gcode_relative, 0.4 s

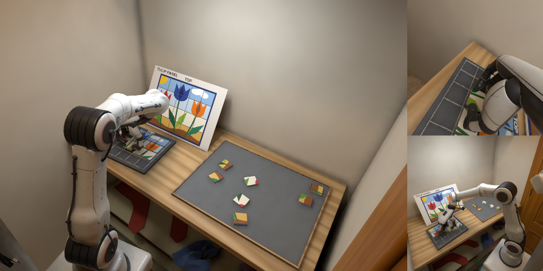R 527 209 37, -12 2 -99, 11 99 0, 24, tips 24 35 155, 24 97 156, 9 64 89, -15 61 79, -31 60 72. Base. Camera -213 -435 858, 73 28 -62, 39 -92 4

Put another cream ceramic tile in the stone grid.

G91 G1 X0.8 Y-1.8 Z-8.4 A0.0 B1.2 C1.2 S9.3
